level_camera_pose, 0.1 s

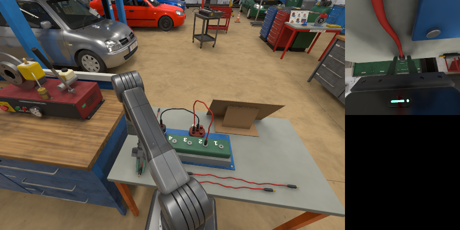R -180 793 420, -9 65 -76, 99 0 -12, 25. Base. Camera 802, 0 67 75, 100 0 0
R455698355491565424599500488025 B500500500

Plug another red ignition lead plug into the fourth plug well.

R455698355491564424599500488000
